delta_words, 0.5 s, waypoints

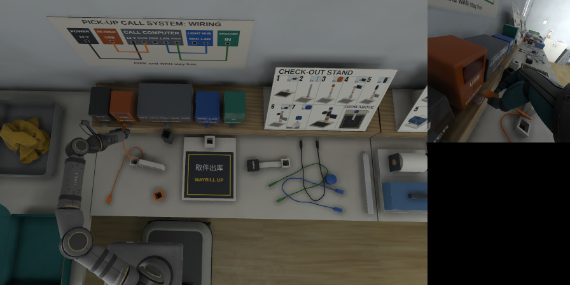R -363 1175 315, 1 86 51, 100 -1 -1, 6, tips 15 26 104, 13 51 105, 5 38 52. Base. Camera 1314, 0 98 22, 100 0 0

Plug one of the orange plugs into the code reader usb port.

R right 1 away 8 tipaway 2 ccw 1 tipright 2 close 6t500507498i501494498m500500500 B500500500
